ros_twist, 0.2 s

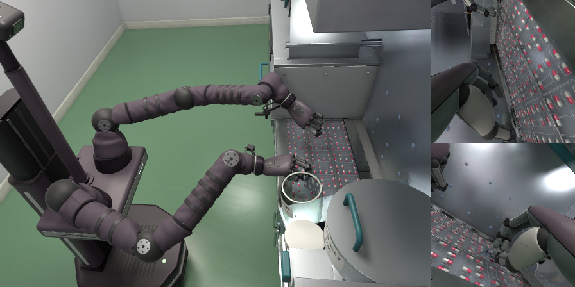R 858 -65 1001, 73 -1 -68, 68 -5 73, 1, tips 16 34 139, 24 49 140, 7 50 140, -9 36 57, -22 35 52. L 927 168 1011, 70 24 -67, -32 95 0, 15, tips 15 -20 121, 16 -65 123, 7 -35 80, -9 -32 71, -22 -32 63. Camera 707 -741 1822, -14 70 -70, 99 11 -9

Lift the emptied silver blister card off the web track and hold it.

right_twist: {linear: {x: 0.000, y: 0.000, z: 0.000}, angular: {x: 0.00, y: 0.00, z: 0.00}}
right_gripper: {position: 0.000}
right_thumb: {thumb_x: 0.000, thumb_y: 0.000, thumb_z: 0.000}
right_index: {index_x: 0.000, index_y: 0.000, index_z: 0.000}
right_middle: {middle_x: 0.000, middle_y: 0.000, middle_z: 0.000}
right_ring: {ring_x: 0.000, ring_y: 0.000, ring_z: 0.000}
right_little: {little_x: 0.000, little_y: 0.000, little_z: 0.000}
left_twist: {linear: {x: 0.000, y: 0.000, z: 0.000}, angular: {x: 0.00, y: 0.00, z: 0.00}}
left_gripper: {position: 0.015}
left_thumb: {thumb_x: 0.000, thumb_y: 0.000, thumb_z: 0.000}
left_index: {index_x: 0.000, index_y: 0.000, index_z: 0.000}
left_middle: {middle_x: 0.000, middle_y: 0.000, middle_z: 0.000}
left_ring: {ring_x: 0.000, ring_y: 0.000, ring_z: 0.000}
left_little: {little_x: 0.000, little_y: 0.000, little_z: 0.000}
